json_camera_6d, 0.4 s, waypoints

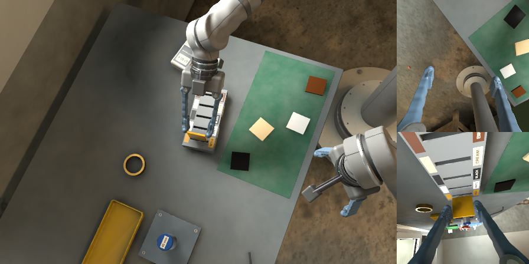R -1 -10 932, -9 85 51, 96 21 -18, 48. L 302 108 774, 14 28 95, -31 -90 31, 124. Camera 962, -14 -28 -95
{"right": {"position": [-0.001, -0.010, 0.932], "rotation": [0.258, -0.479, 0.839, 0.962, 0.208, -0.177], "gripper": 0.048}, "left": {"position": [0.302, 0.108, 0.774], "rotation": [-0.940, 0.340, 0.035, -0.314, -0.899, 0.306], "gripper": 0.124}}

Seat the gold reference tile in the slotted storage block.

{"right": {"position": [0.000, -0.006, 0.937], "rotation": [0.259, -0.490, 0.832, 0.963, 0.199, -0.182], "gripper": 0.041}, "left": {"position": [0.302, 0.108, 0.774], "rotation": [-0.940, 0.339, 0.035, -0.313, -0.899, 0.307], "gripper": 0.124}}
